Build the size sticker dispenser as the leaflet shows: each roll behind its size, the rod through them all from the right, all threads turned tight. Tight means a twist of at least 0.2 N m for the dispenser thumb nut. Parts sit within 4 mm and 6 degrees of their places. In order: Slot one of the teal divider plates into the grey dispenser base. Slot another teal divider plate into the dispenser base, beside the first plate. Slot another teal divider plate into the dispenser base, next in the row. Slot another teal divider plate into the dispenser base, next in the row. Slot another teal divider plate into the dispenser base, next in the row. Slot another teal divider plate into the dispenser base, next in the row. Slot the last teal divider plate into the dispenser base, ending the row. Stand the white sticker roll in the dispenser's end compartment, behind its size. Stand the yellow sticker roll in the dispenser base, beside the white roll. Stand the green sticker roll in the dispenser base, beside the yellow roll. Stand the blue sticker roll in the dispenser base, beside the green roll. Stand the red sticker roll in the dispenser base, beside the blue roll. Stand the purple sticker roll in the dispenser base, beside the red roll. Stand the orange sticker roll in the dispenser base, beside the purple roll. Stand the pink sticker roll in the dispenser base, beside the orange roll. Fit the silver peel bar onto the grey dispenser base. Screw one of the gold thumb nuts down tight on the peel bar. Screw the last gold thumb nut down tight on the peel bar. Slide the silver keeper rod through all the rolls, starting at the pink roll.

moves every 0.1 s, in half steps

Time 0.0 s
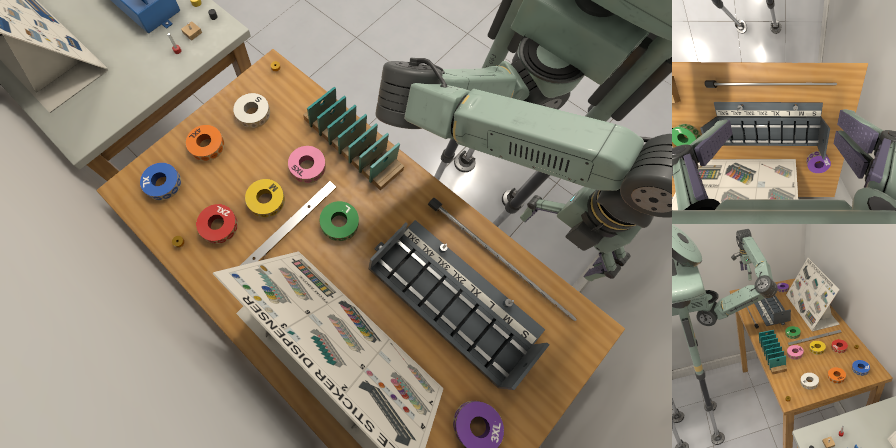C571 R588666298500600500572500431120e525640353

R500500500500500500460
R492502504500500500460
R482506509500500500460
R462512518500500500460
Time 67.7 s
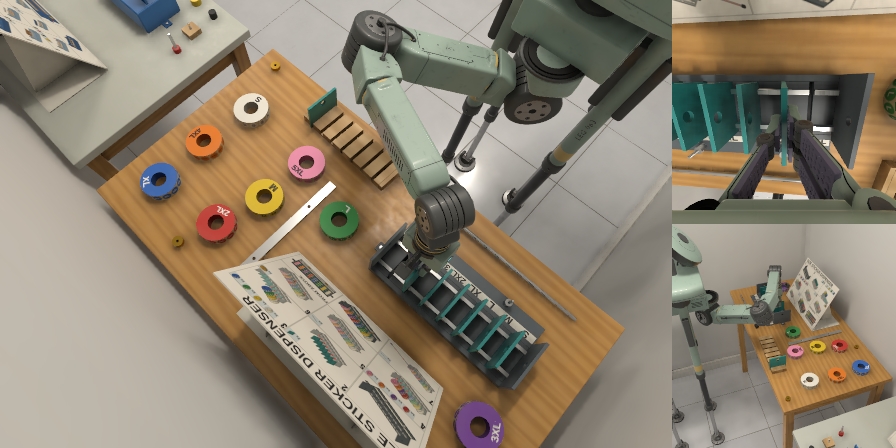C571 R537706297501599490428508569005e512653390

R502508501500500503500
R503506500503500505500
R503504500506500505500
R503504500507500504500
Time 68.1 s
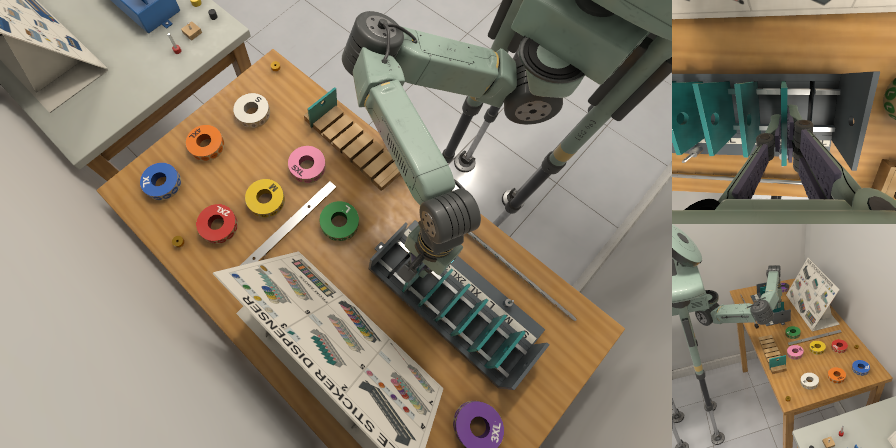C571 R538707297498600492428504570005e512652389

R503506497507500504500
R501508496509500502500
R500508497507500501500
R500510497504500501500
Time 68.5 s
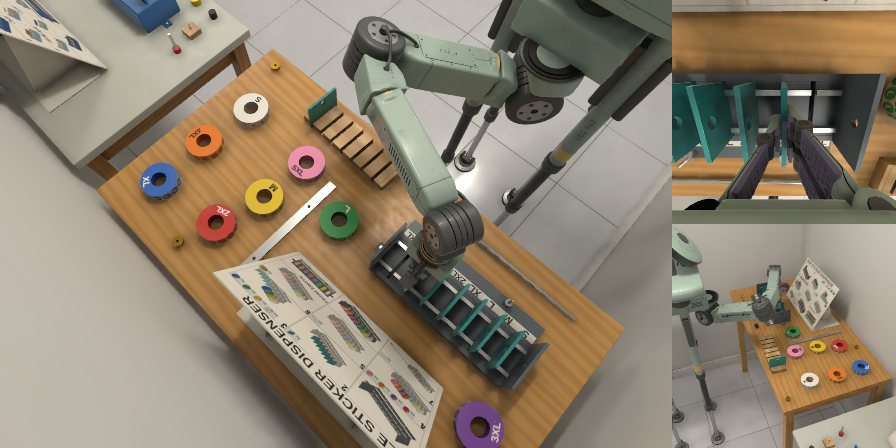C571 R538709296497600497428499570005e512651384

R498510499
R500506500
R500504500
hold
hold
R500500500500500500500
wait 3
R500500500500500500514
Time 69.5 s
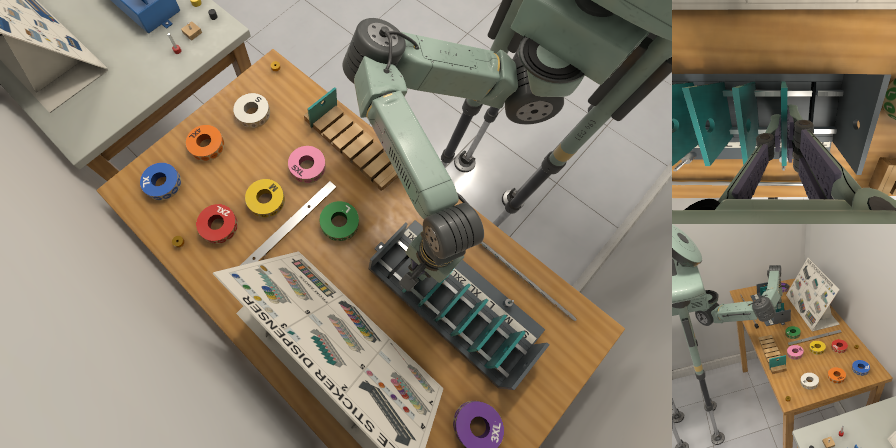C571 R538710296497600498428499570005e512651384

hold
hold
hold
hold
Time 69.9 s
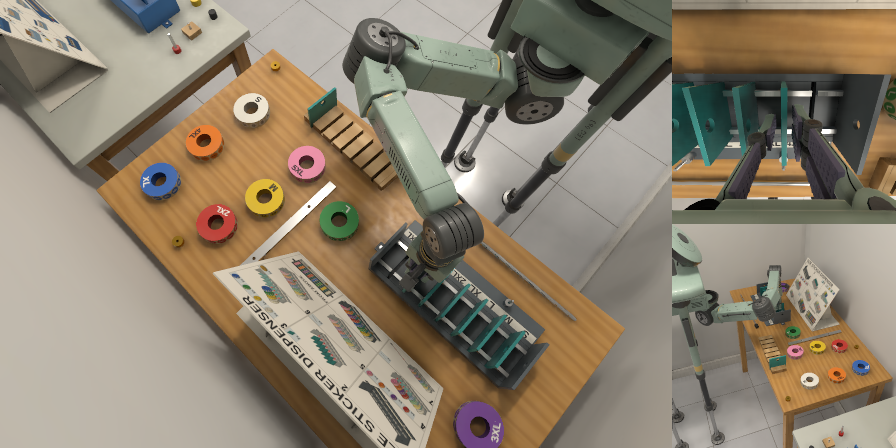C571 R538710296497600498428499570020e512651384

hold
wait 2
R500488500
R500472500
R497448503
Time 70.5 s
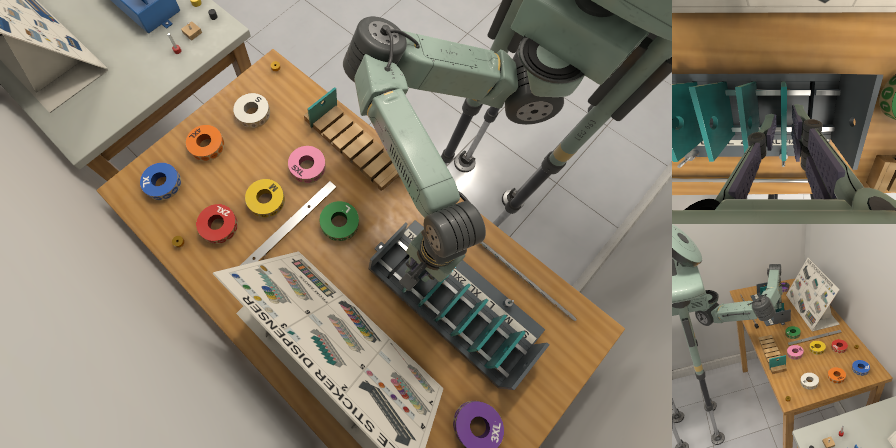C571 R538708296497600498428499570020e513650384

R494430510
R483426533
R469440555
R449462570
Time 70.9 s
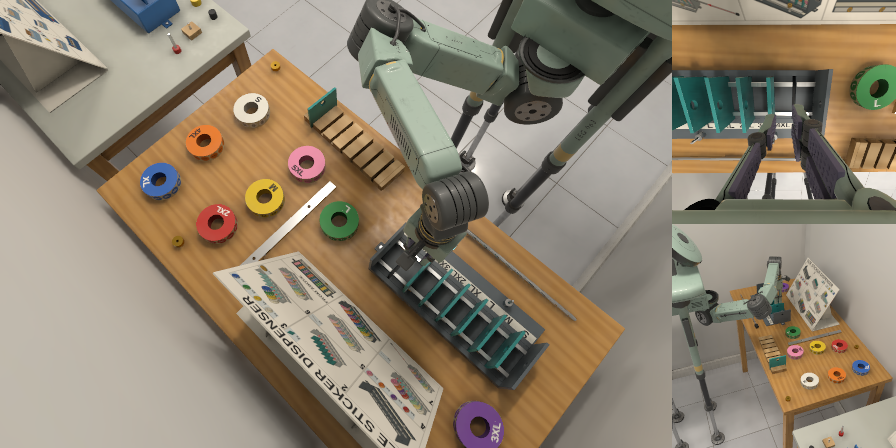C571 R534692303496600498428499570020e515645392

R438484574501500498500
R429494576501502498500
R429500576501502498500
R427502577
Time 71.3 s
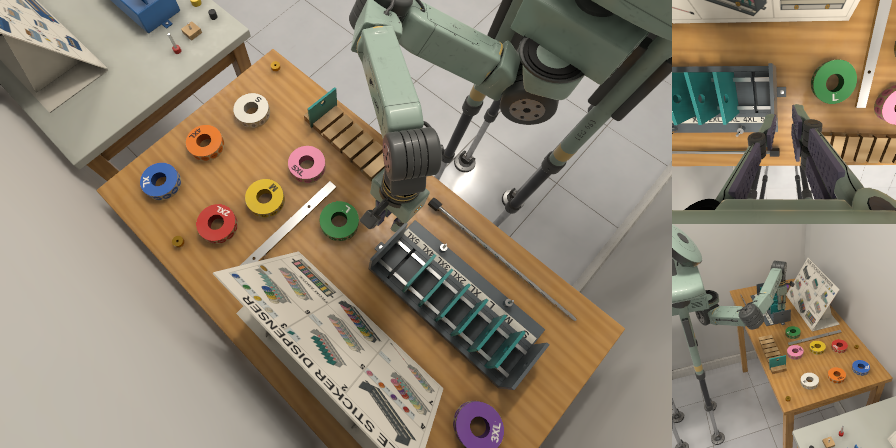C571 R521690317497600498429500570020e516649409

R429500579e512528567
R437500581
R441502586503502500500
R445500590e537492571
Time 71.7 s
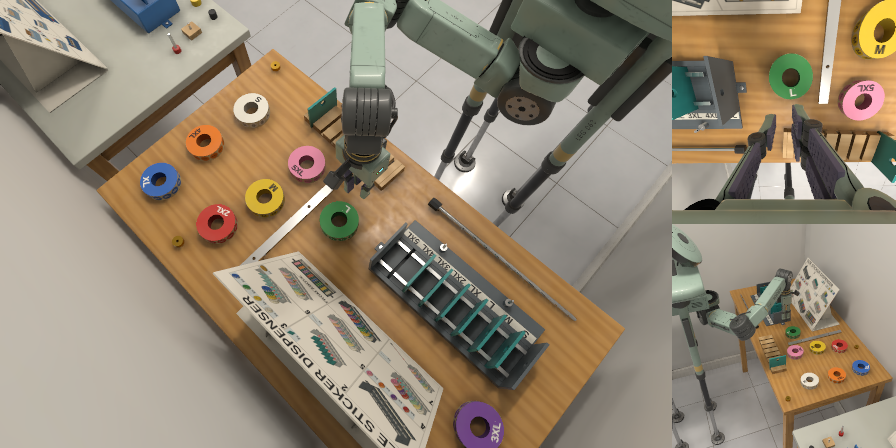C571 R506690335498600498429500570020e520654424

R453500591e545486571
R460500597
R466500599501502498500e548500567
R473500600e557488563
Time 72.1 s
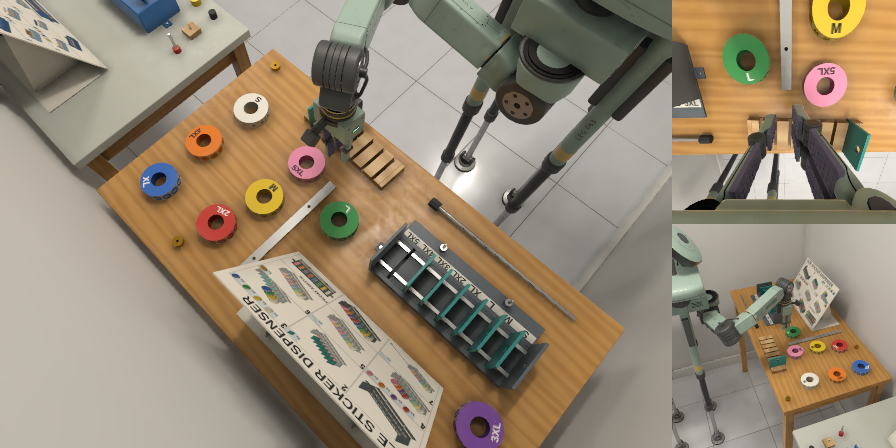C571 R495690359499600499430500571020e530653440

R479500600e555496559
R482500602
R481500604501500498500e555500549
R479504600501502498500e557486540
